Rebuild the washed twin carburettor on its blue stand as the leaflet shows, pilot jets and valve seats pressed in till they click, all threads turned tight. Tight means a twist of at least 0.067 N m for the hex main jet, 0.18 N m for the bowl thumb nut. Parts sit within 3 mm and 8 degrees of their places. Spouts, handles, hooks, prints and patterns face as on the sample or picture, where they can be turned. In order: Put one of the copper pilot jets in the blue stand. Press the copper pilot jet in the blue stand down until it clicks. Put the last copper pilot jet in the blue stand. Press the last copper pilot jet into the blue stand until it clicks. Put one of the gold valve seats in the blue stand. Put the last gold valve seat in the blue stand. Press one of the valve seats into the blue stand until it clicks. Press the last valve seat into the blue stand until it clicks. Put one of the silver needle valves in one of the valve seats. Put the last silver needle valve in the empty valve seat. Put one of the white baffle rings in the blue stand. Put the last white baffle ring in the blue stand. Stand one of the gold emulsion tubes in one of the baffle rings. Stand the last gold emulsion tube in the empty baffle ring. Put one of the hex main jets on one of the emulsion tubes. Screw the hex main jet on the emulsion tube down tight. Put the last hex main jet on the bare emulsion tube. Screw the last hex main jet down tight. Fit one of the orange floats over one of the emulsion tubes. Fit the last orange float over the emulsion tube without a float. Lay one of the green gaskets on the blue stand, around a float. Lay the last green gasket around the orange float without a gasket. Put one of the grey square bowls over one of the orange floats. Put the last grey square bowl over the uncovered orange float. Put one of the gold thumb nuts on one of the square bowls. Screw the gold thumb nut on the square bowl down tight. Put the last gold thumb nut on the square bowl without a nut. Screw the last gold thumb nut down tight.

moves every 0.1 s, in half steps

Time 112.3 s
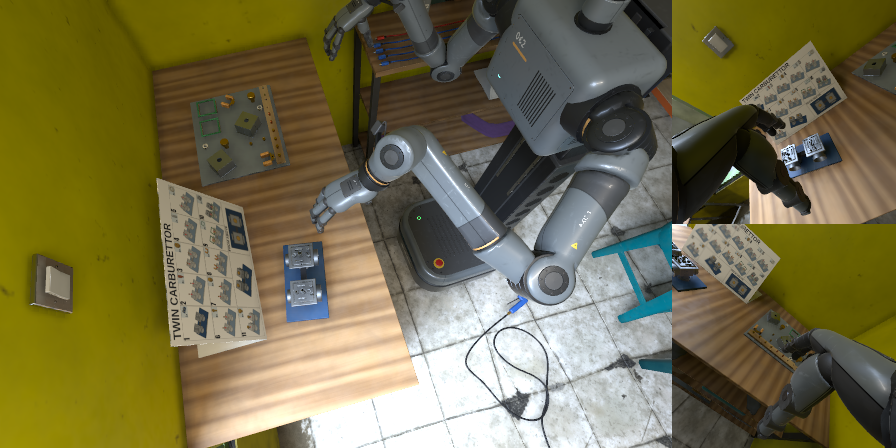C567 R502693465500600499405500470096t517487622i529606624m506607625r482607621e575716474 L496685337500600500595500531096t517513622i529394623m506393625r482393621e588670294

hold
B500500496
B500500485
B500500469
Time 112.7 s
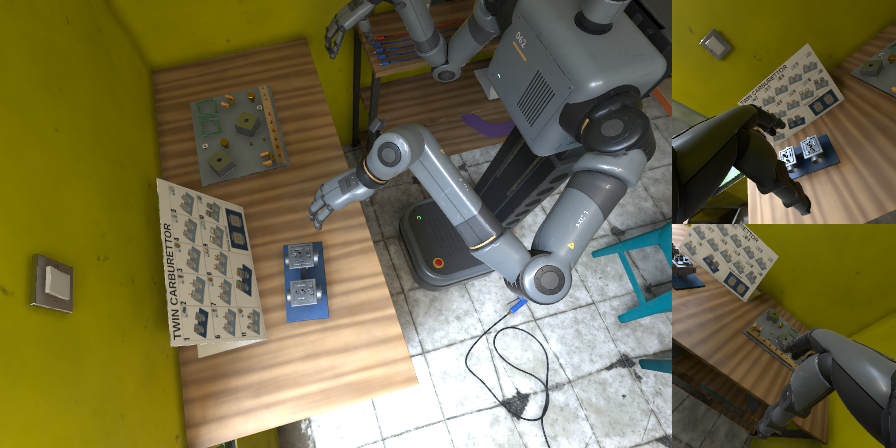C567 R503693467500600499404500471096t517487622i529606623m506607625r482607621e576716475 L495685338500600500595500530096t517513622i529394623m506393625r482393621e586670294

R501500504 L498500504 B500500454
B500500442
B500500434
L500498503 B500500429
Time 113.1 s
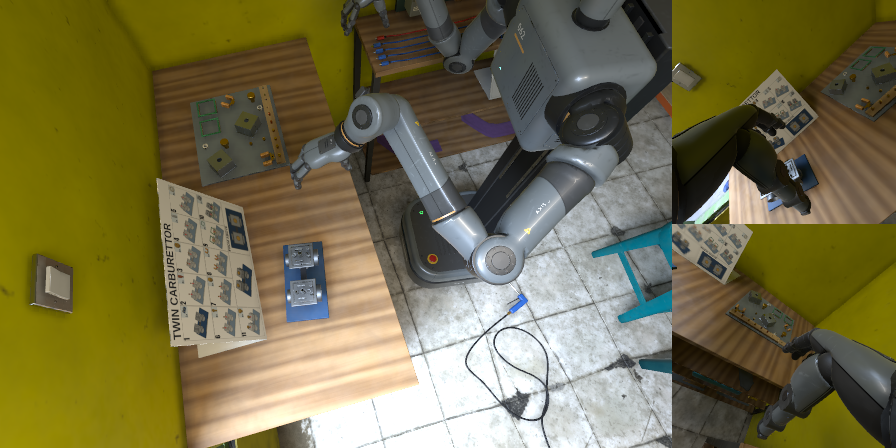C567 R516693490500600499401500490096t517487622i529606623m506607625r482607621e587716482 L483685365500600500599500511096t517513622i529394623m506393625r482393621e568670303

R501500501 B500500427
B500500428
L501500501 B500500433
B500500441
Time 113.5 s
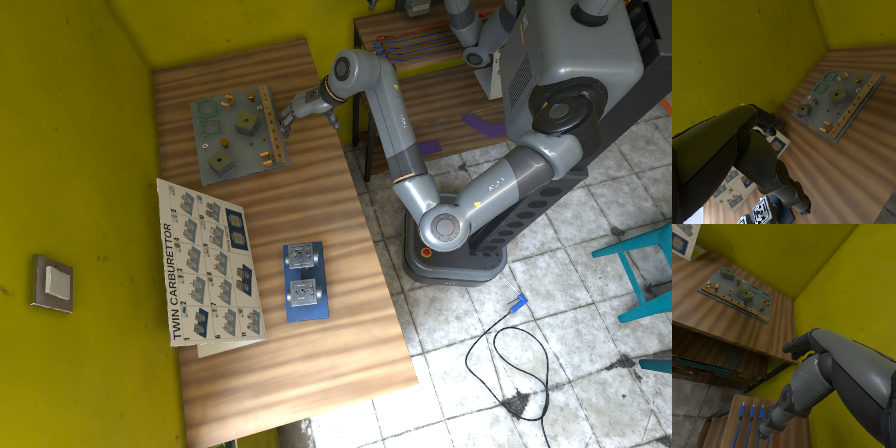C567 R533693510500600499400500508096t517487622i529606623m506607625r482607621e604716489 L477685394501600500600499492096t517513622i529394623m506393625r482393621e546670318

L501500499 B500500450
R500498497 B500500462
R499498496 L500500494 B500500477
B501500493
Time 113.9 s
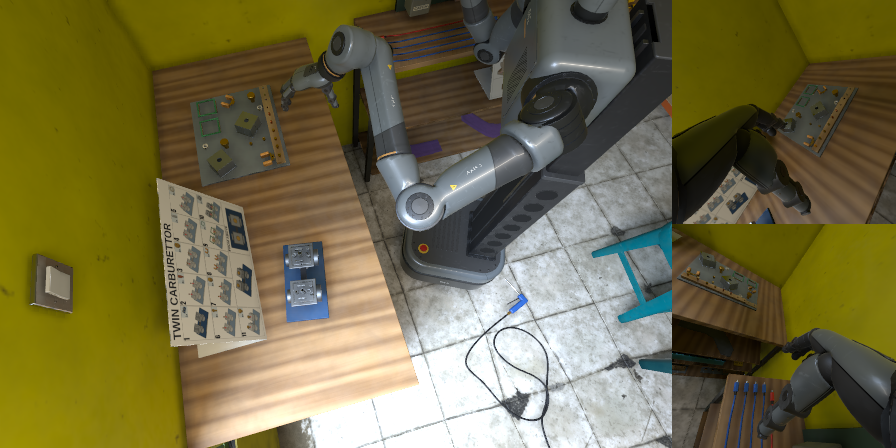C567 R546693521500600499402500521096t517487622i529606623m506607625r482607621e614716492 L477685412500600500598500480096t517513622i529394623m506393625r482393621e535670329

R496500496 L500500494 B505500509
R497500497 B513500525
R494500497 L496502496 B521501540
B529501552
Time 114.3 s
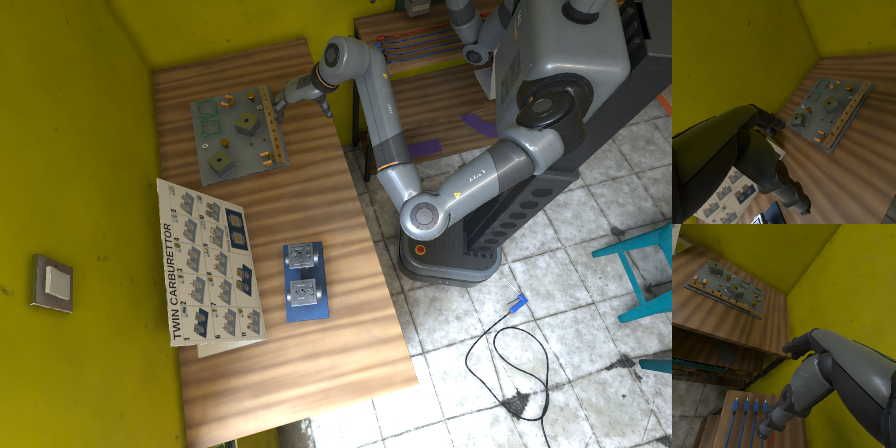C567 R531693514500600499401500512096t517487622i529606623m506607625r482607621e603716492 L471684400500600500599500489096t517513622i529394623m506393625r482393621e536670324

B535502560
R494500497 L494502497 B539502566
L499500496 B541503571
B541503571
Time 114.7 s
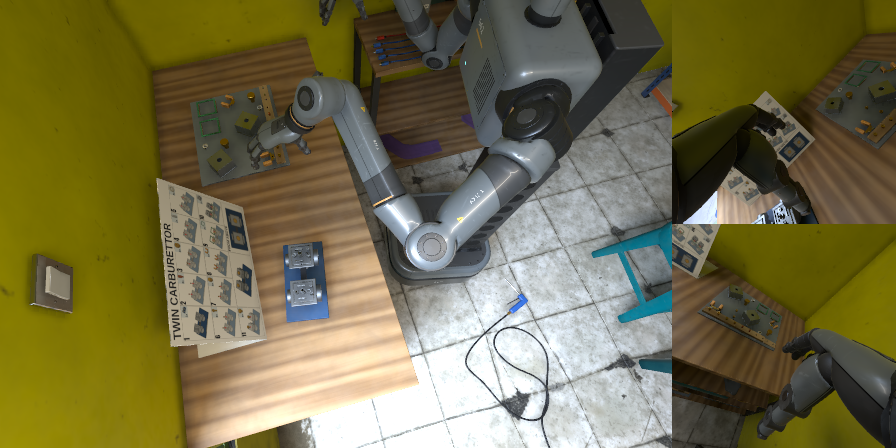C567 R493693494500600499400500492096t517487622i529606623m506607625r482607621e571716487 L459685369501600500600499509096t517513622i529394623m506393625r482393621e538670309

B540503569
L501500499 B536502561
B531502552
B525501541
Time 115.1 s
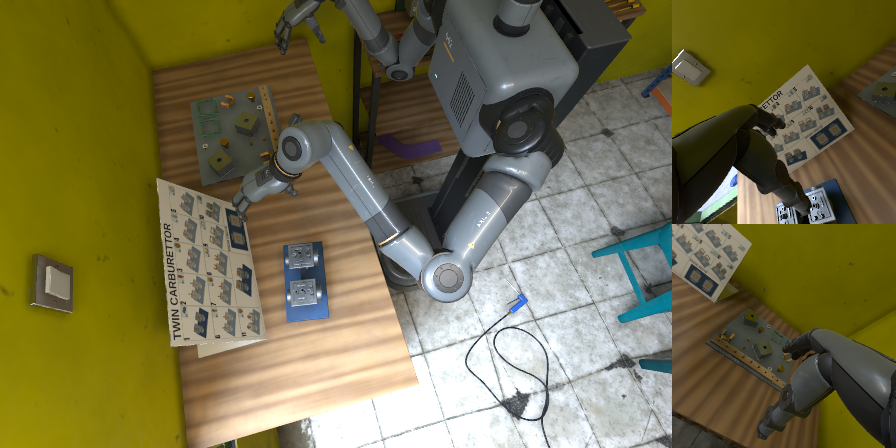C567 R465693469501600499404501474096t517487622i529606623m506607625r482607621e541716476 L453685340501600500596499527096t517513622i529394623m506393625r482393621e544670295

L504496504 B517501528
R507498504 B508501512
R507498507 L504496507
hold
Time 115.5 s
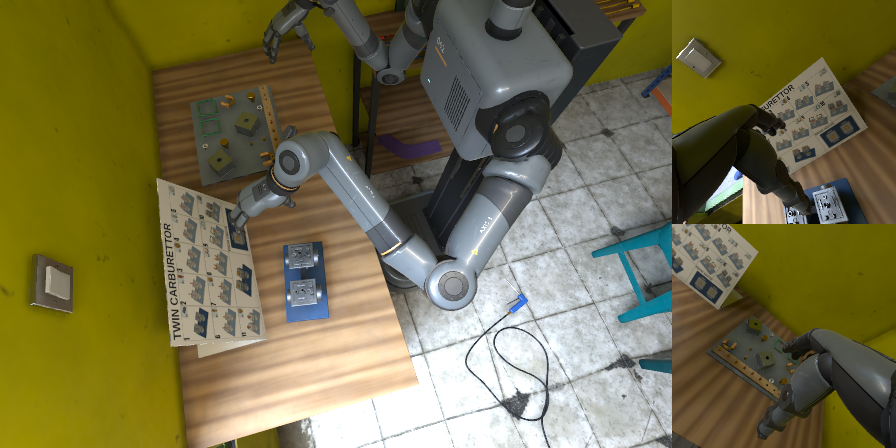C567 R461693464501600499405500470096t517487622i529606623m506607625r482607621e534716472 L453685335500600500595499530096t517513622i529394623m506393625r482393621e545670292

R503500503
hold
hold
hold
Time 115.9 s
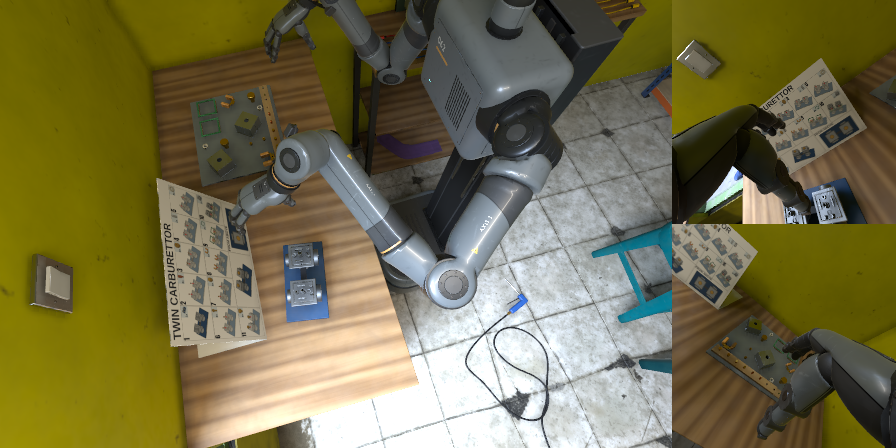C567 R461693464500600499404500470096t517487622i529606623m506607625r482607621e534716473 L453685336500600500595500530096t517513622i529394623m506393625r482393621e545670292

hold
hold
hold
B500500500
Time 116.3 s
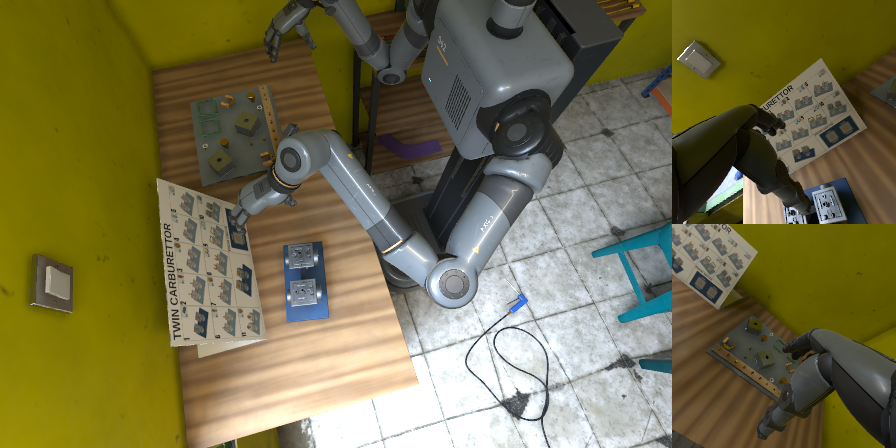C567 R461693464500600499405500470096t517487622i529606623m506607625r482607621e534716473 L453685336500600500595500530096t517513622i529394623m506393625r482393621e545670292

R497498497500498500500
R492496491501494501500
R482490478503488506500e490494515
R471484464504478510500e484488526
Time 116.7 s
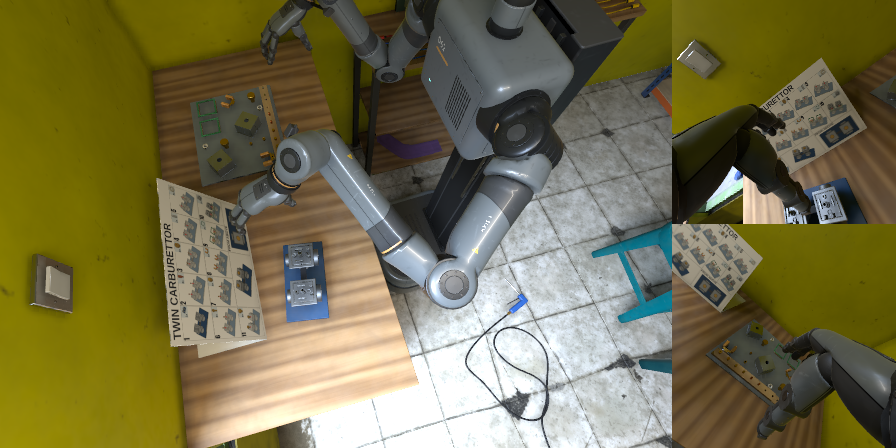C567 R458691461497600501407498464096t517487622i529606623m506607625r482607621e532715474 L453685336500600500595500530096t517513622i529394623m506393625r482393621e545670292

R465480451507470513500e474482533
R459478437508464514500e468476539
R458480424507458516500e463468546
R462484415507452513500e460460551
